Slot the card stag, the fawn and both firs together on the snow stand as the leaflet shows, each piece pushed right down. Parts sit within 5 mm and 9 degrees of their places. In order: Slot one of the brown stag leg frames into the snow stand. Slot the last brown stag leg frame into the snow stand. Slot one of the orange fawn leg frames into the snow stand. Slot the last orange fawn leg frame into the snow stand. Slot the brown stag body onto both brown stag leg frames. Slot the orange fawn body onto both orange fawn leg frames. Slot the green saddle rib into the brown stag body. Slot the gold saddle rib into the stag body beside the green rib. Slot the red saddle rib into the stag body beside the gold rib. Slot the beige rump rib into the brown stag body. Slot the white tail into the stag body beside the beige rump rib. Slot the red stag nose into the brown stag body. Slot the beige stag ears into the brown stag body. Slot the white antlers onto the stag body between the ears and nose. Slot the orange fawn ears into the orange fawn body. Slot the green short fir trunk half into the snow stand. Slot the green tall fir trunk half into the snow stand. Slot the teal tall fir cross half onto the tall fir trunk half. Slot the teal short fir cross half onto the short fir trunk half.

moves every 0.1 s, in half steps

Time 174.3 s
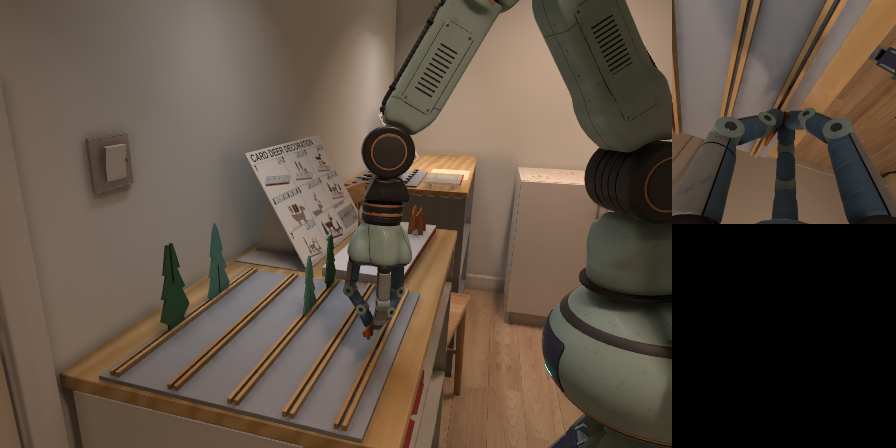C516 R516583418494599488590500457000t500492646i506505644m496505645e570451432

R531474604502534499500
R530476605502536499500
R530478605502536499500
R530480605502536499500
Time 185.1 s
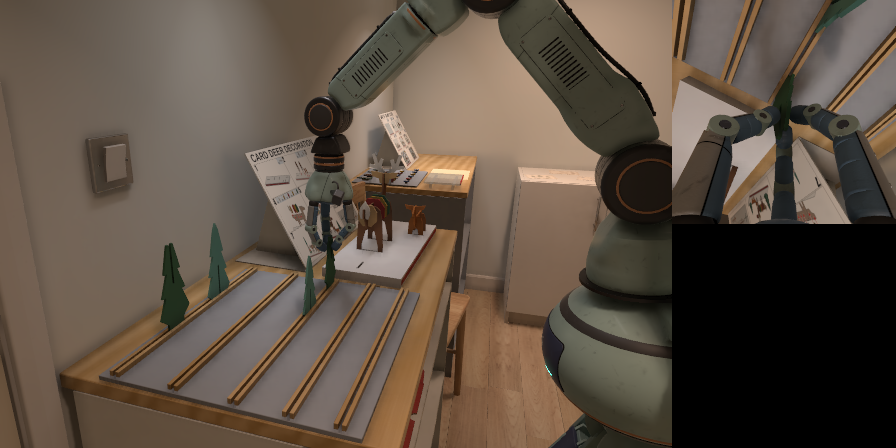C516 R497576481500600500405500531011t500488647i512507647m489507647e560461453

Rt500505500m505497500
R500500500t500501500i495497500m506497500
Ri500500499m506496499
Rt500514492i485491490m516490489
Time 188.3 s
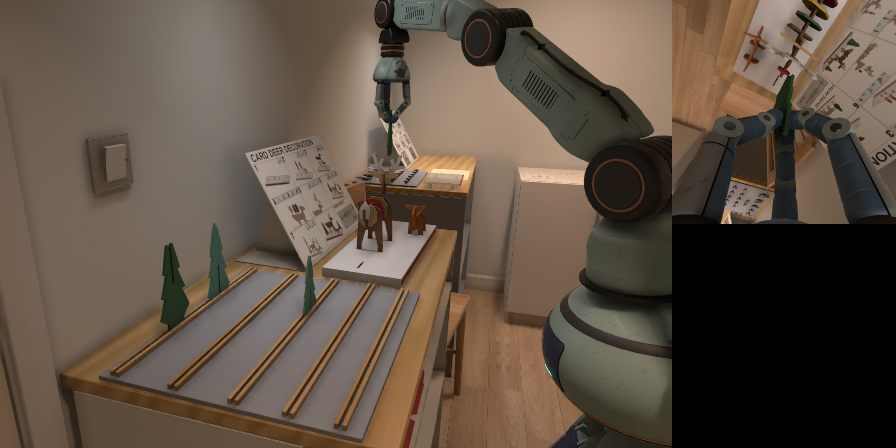C516 R536522571500600499406500534000t500492646i505505644m496505646e576478496

R520582563502502499500
R514592551
R509596540
R505598531
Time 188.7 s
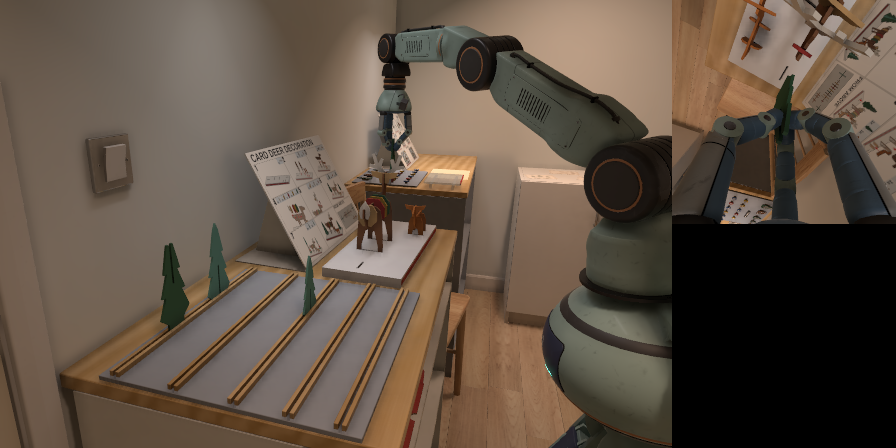C516 R539542582500600500406500535000t500492646i505505644m496505646e576490504

R500604520
R497600512
R494592505
R494578501
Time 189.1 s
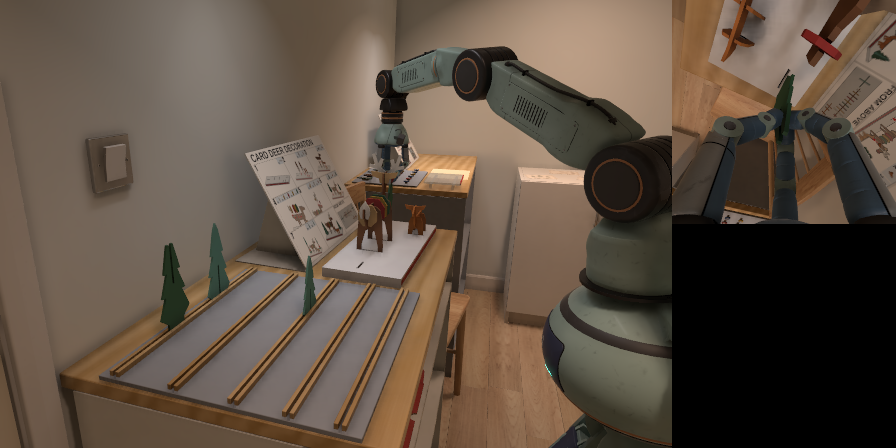C516 R538564584500600500406500535000t500492646i506505644m496505646e575495506

R495556498
R497536499
R498518501
R500504500500502500500
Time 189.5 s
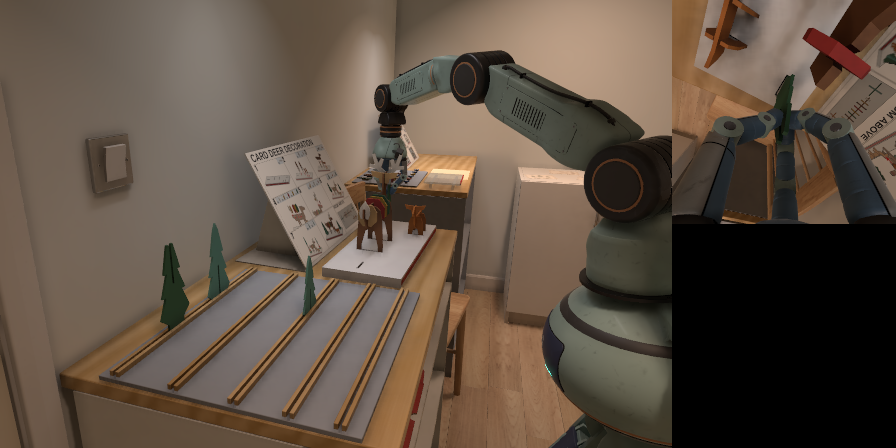C516 R537571584500600500406500535000t500492646i506505644m496505646e574496507

R500500500
hold
hold
R503502501501506502500
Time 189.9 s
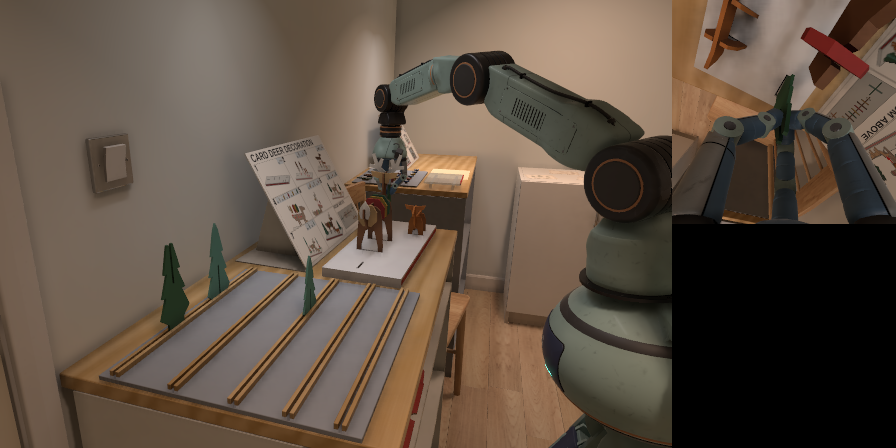C516 R537571584500600500407500536000t500492646i506505644m496505646e574497507

R504504500503510503500
R504508500503508501500
R502514499
R500518500
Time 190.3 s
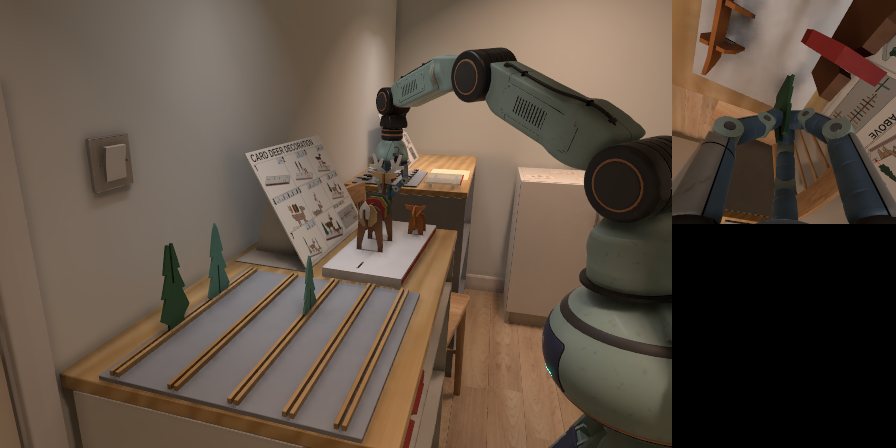C516 R538574584499600501409499541000t500492646i506505644m496505646e574495506

R500518500
R500516500
R500514500
R500510500
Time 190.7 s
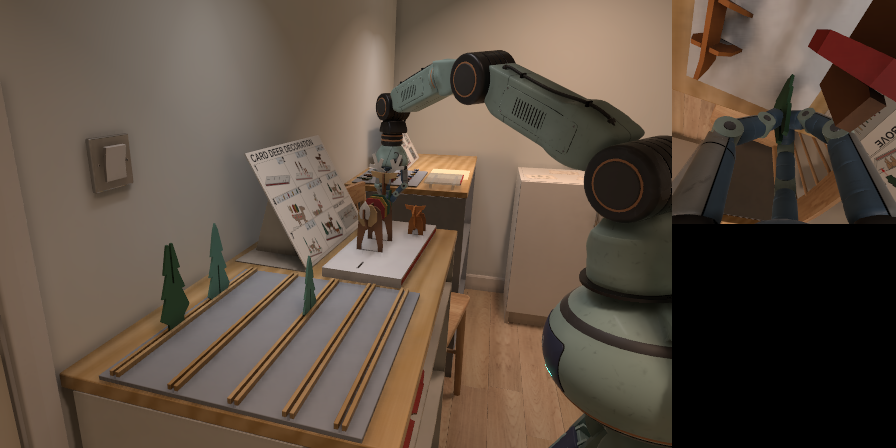C516 R538577584499600501409499540000t500492646i505505644m496505646e574496507

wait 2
Rt500517490i481488486m519487485
Rt500501500i499500500m501500500
Rt500498500i502501500m498501500
Rt500496500i503502500m497501500
Rt500492499i506502500m492503499
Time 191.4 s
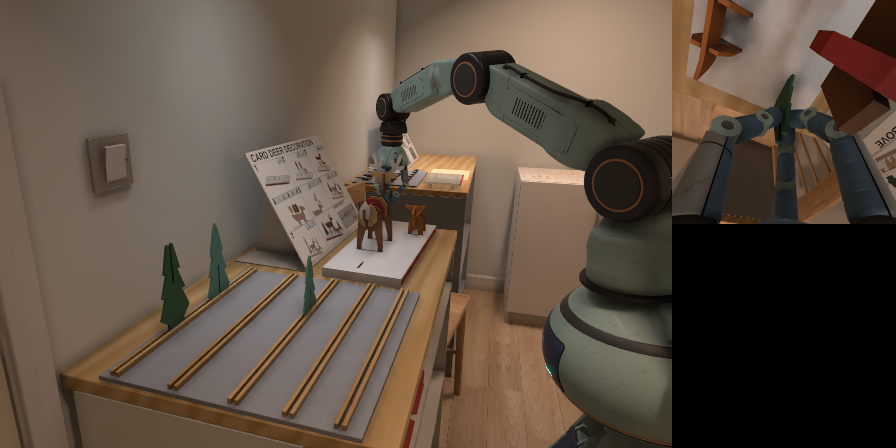C516 R538577584499600501409499540005t500488646i508506645m493507646e574496507

Rt500492500i506502501m491503500
Rt500495500i506502501
Rm496501501
Ri502501501
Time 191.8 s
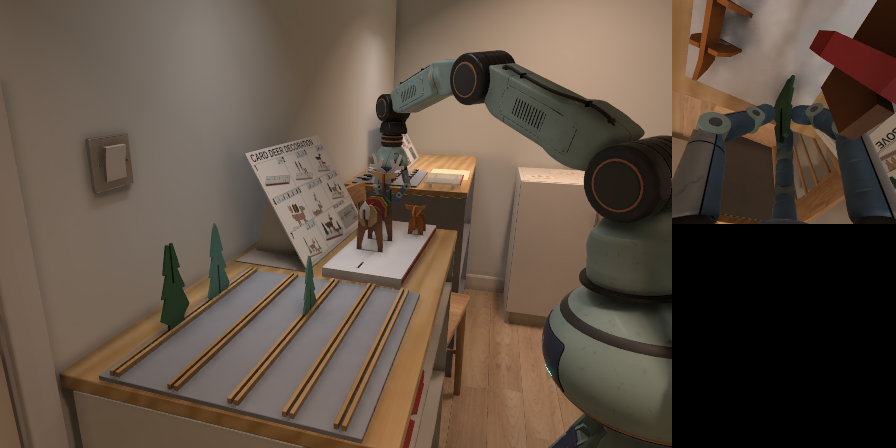C516 R538577584499600501409499540020t500481646i514509646m485509647e574496507

Rt500501500
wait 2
R500486500
R500470500
R500458500
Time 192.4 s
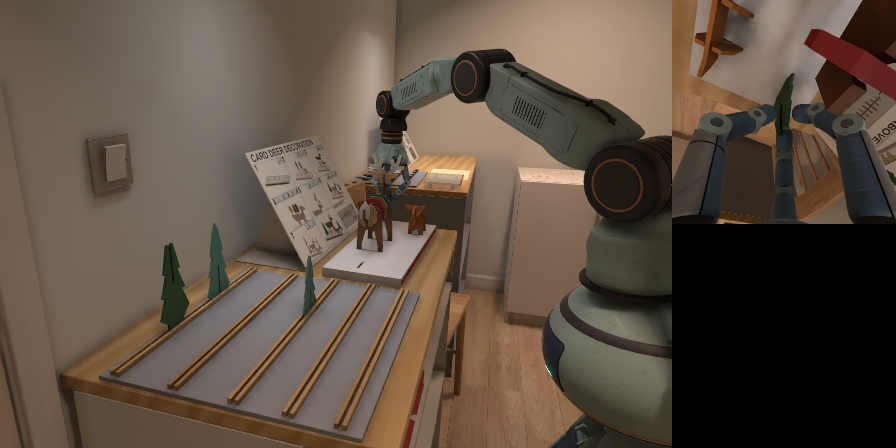C516 R538574584499600501409499540020t500482646i515509647m485509647e574495506

R500454500t500499501i501500500m499500500
R498448501
R497440497t500499500
R490424487
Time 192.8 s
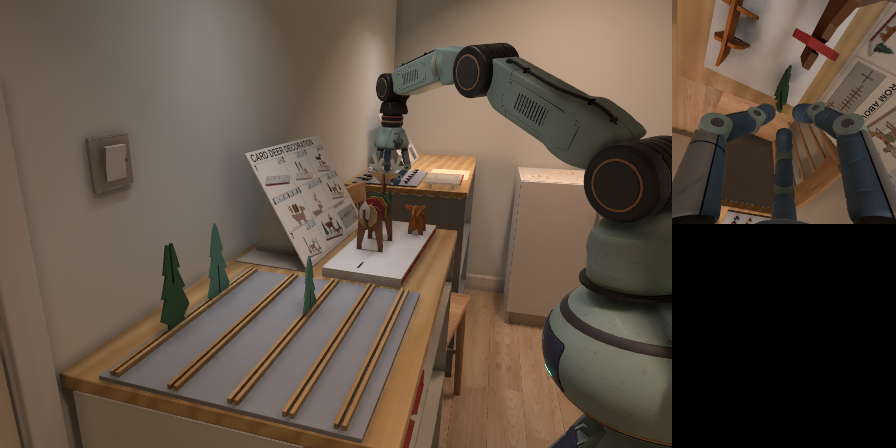C516 R537562584499600502409499540021t500481647i516509647m484509647e575492505

R480412476
R470412463
R463420451
R452426438501500502500
